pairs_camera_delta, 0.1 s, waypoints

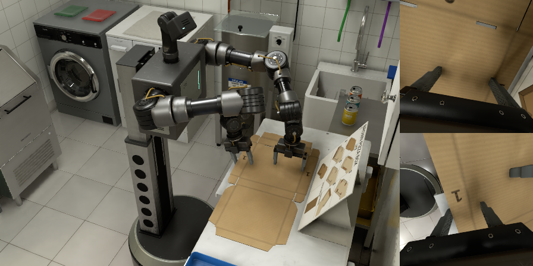R 193 126 1908, 31 82 49, 86 -3 -51, 63. L 387 139 1879, 3 79 61, 91 23 -34, 110. Base. Camera 1290, -3 -79 -61

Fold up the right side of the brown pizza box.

R: position x=+10 y=-12 z=-16 rotation rx=+0.1 ry=+0.1 rz=+0.3 grip=-1 | L: position x=+0 y=+10 z=+9 rotation rx=+0.2 ry=+0.2 rz=+0.4 grip=+1 | base forward=+0 left=+0 turn_left=+0.0
